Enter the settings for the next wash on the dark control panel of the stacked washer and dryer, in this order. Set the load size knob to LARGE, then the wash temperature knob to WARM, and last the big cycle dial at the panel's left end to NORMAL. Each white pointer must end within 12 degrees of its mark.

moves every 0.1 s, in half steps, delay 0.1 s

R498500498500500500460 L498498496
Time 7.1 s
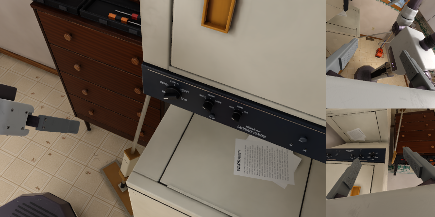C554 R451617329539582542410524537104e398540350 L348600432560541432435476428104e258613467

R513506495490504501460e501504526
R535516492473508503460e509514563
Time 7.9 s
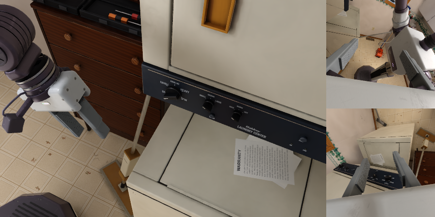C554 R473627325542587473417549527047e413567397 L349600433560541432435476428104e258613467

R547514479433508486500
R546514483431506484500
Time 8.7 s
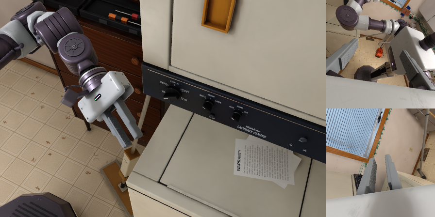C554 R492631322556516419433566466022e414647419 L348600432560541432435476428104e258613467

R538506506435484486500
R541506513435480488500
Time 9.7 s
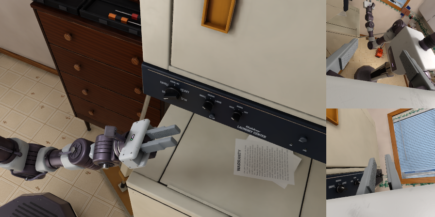C554 R514638336576435497480481404022e404713344 L348600432560541432435476428104e258613467

R528530539431454502500
R524532539433452504500
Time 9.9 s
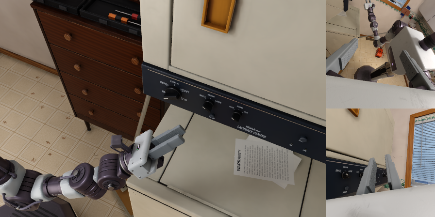C554 R518642340574438526496457410022e406711322 L348600432560541432435476428104e258613467

R518532538435452509500 L498500498
R514534536436454511500
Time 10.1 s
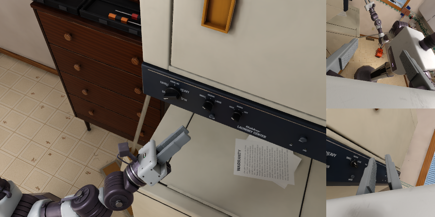C554 R520646344569450552512437424022e411703302 L349600432560541432435476428104e258613467

R510536535438454515500
R508538533438454517500
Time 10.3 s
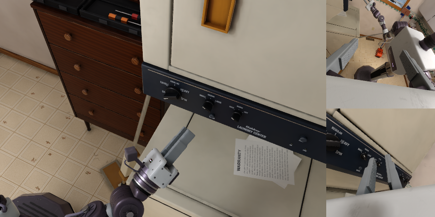C554 R522650348560468573527422443022e417691287 L349600431560541432435476428104e258613467

R503532529448462518500
R499524522458472515500e561402461
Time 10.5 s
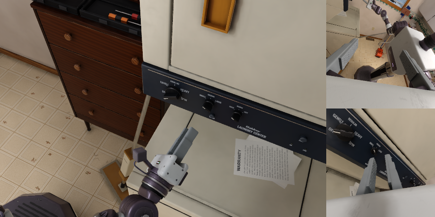C554 R522654351550488586540415465022e425677278 L349600431560541432435476428104e258613467

R496514514475482509500e540444488
hold
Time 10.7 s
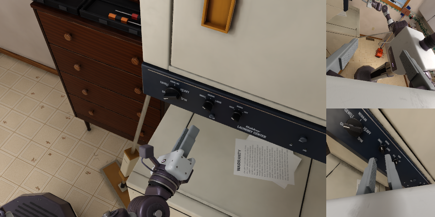C554 R522656353544499590545414477022e430670277 L349600432560541432435476428104e258613467

R496498500
hold
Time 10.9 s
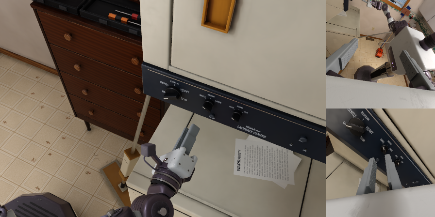C554 R522657353543500590546414478022e430670277 L349600432560541432435476428104e258613467

hold
hold
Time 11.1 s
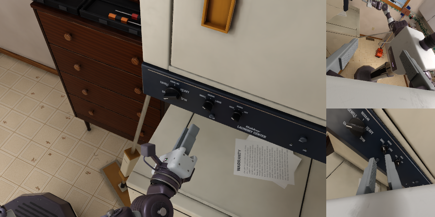C554 R522657353543500590545414478022e430670277 L349600432560541432435476428104e258613467

hold
R496496498
R494494497
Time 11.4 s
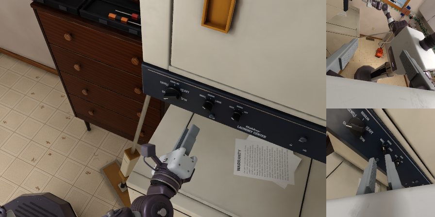C554 R522657353543500590545414478022e430670277 L349600432560541432435476428104e258613467

hold
hold
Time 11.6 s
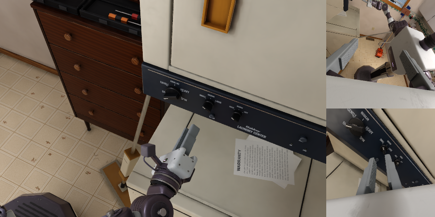C554 R522656353543500590545414478022e430670277 L349600432560541432435476428104e258613467

R496498498
R502498504
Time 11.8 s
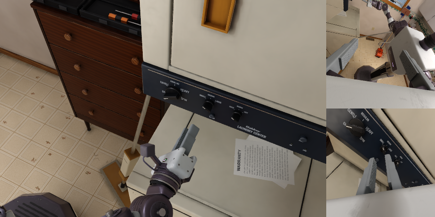C554 R522656353543500590545414478022e430670277 L349600432560541432435476428104e258613467

R519496524
R537496545498502500500
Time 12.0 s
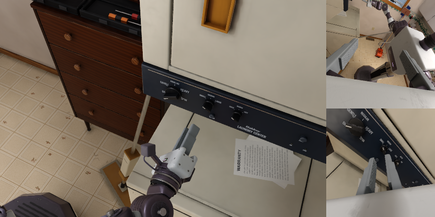C554 R524656355543500590545414478022e432669278 L348600431560541432435476428104e258613467

R542496555498504500500
R538496555
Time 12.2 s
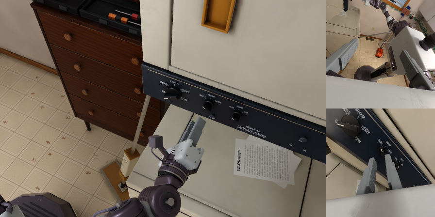C554 R529656361544500590545414478022e437668282 L349600432560541432435476428104e258613467

R525496541
R511496525
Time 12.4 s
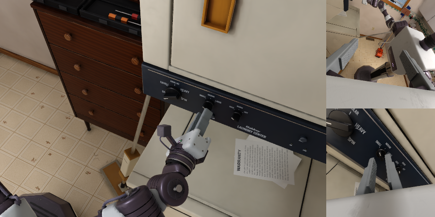C554 R533656366544500590545414478022e440667285 L349600432560541432435476428104e258613467

R503496512
R499496506
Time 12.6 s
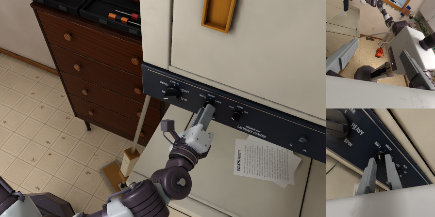C554 R533656368544500590545414478022e441667286 L349600432560541432435476428104e258613467

R500498504
hold
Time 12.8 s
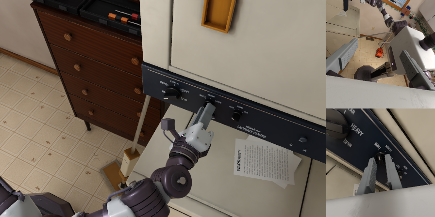C554 R533656369544500590545414478022e442667286 L348600431560541432435476428104e258613467

R498498500
R496498498500500498478
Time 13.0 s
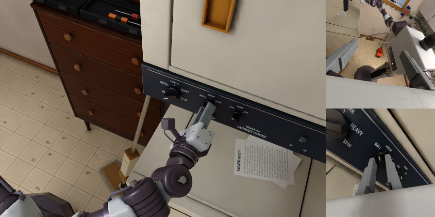C554 R534656369545500590545414478022e442667286 L349600432560541432435476428104e258613467

hold
hold
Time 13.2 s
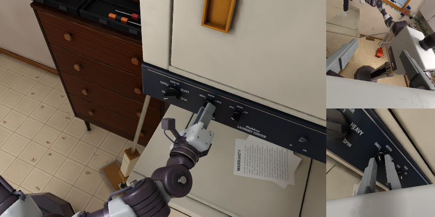C554 R534656369544500590545413478013e442667286 L349600432560541432435476428104e258613467

R496496500
hold
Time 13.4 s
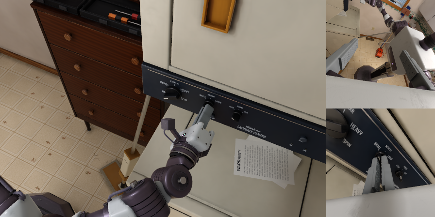C554 R534656369545500590545413478007e442667286 L349600432560541432435476428104e258613467

hold
hold
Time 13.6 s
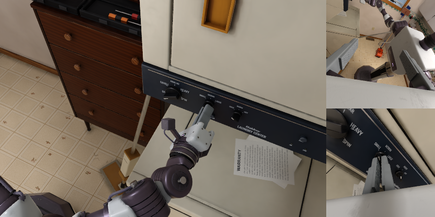C554 R534656369545500590545413478007e442667286 L349600432560541432435476428104e258613467

hold
hold
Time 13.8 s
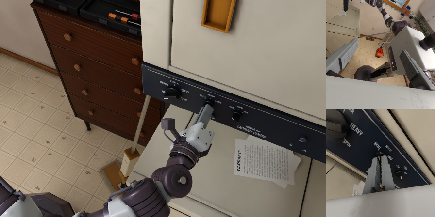C554 R534656369545500590545413478007e442667286 L349600432560541432435476428104e258613467

R496498500
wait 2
R496498500515500530500
R496498500531500562500
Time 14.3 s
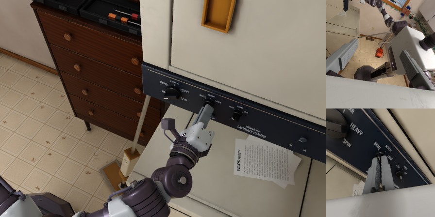C554 R534656369545500590552418474007e442668287 L349600432560541432435476428104e258613467

R496498500541500579500
R496496500544500586500
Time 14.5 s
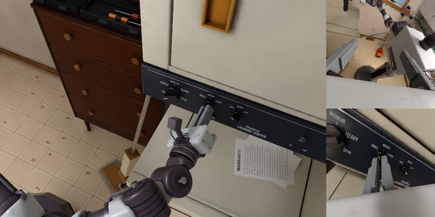C554 R534656369545501590573442464007e442670289 L349600432560541432435476428104e258613467

R496496500548500590500
R498496500548502592500
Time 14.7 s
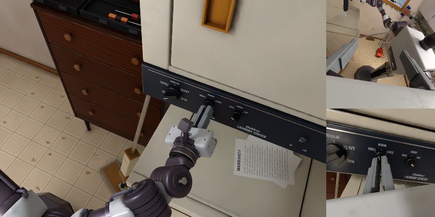C554 R533656369544501590587476457007e443672292 L349600432560541432435476428104e258613467

R498496498548502590500
R500494498548502588500
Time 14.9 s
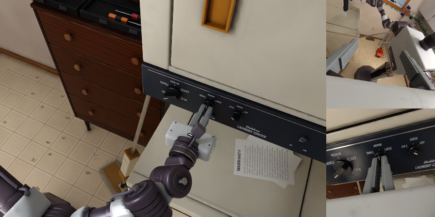C554 R533656369544501590589514456007e444674295 L349600432560541432435476428104e258613467

R500494498548502590500
R500494498548502588500
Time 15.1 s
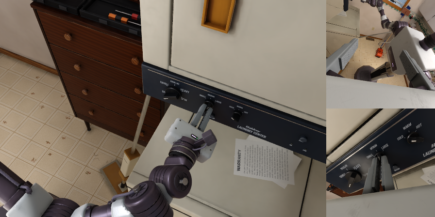C554 R533656369544501590578550461007e445676298 L349600432560541432435476428104e258613467

R502496496542504575500
R502496496534504558500
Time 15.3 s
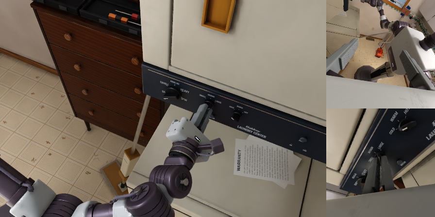C554 R533656369543501590558576471007e446677300 L349600432560541432435476428104e258613467

R504496496520504533500
hold
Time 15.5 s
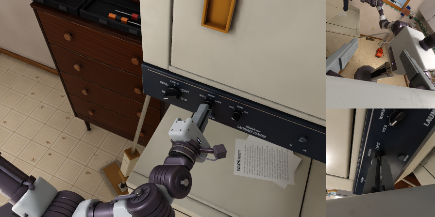C554 R533656369543501590547585477007e446677302 L348600432560541432435476428104e258613467

R504498496502504500500
hold
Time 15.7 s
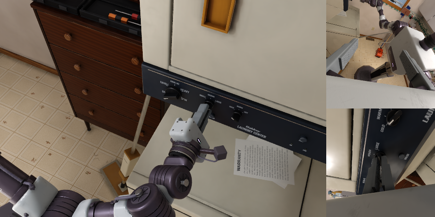C554 R533656369543501590546586477007e446677302 L348600432560541432435476428104e258613467

R505498494500504498515
hold
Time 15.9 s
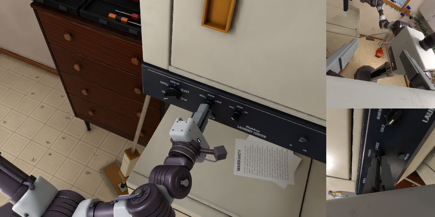C554 R533656369544501590546586477009e446677302 L348600432560541432435476428104e258613467

hold
hold
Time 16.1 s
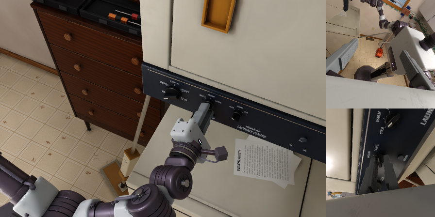C554 R534656369545501590546586477022e446677302 L349600432560541432435476428104e258613467

R492494497
R486494484500498500500
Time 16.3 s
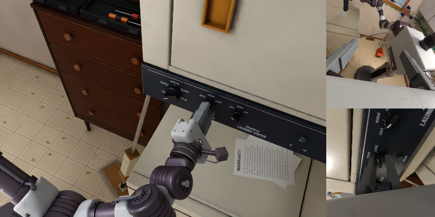C554 R534656369545500589546586477022e446678302 L349600432560541432435476428104e258613467

R481496470497496494500
R488496464481498458500
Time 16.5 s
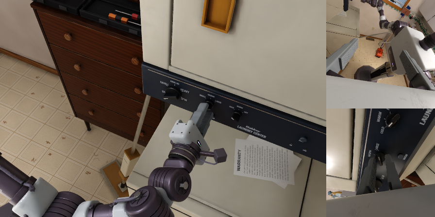C554 R532656366544500590548585476022e445677300 L348600432560541432435476428104e258613467

R500498466461498421500
R515498472453500404500
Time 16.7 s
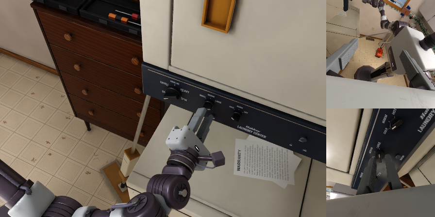C554 R532656362543500590569564467022e444675296 L349600432560541432435476428104e258613467

R527496475451500400500
R537498478451500400500
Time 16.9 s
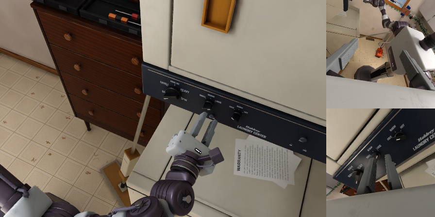C554 R535656359543500590587528458022e445670292 L349600431560541432435476428104e258613467

R541498479451500400500
R540498481451500400500
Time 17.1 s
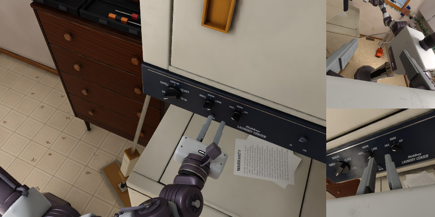C554 R540656357543500590590487458022e447663290 L349600432560541432435476428104e258613467

R538496484451502400500
R531496495453502402500
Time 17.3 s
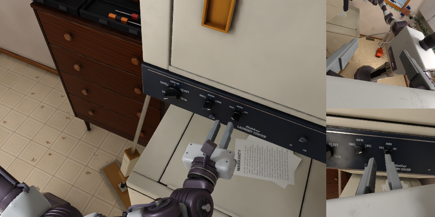C554 R545656356543500590577448463022e449657288 L349600432560541432435476428104e258613467

R525496509454502406500
R518496518471500440500
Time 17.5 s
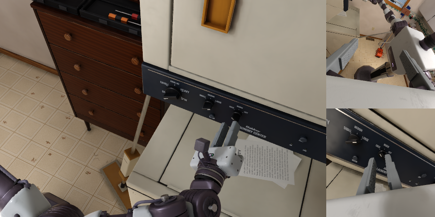C554 R548656356543500590553419475022e451653288 L349600432560541432435476428104e258613467

R511498523
R506498517498502498500
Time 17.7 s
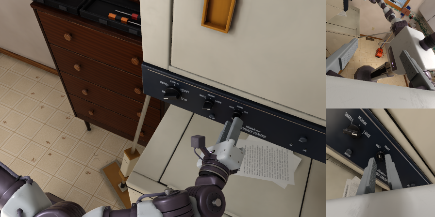C554 R550656359543500590545413479022e453652290 L349600432560541432435476428104e258613467

R503496510500502500478
hold
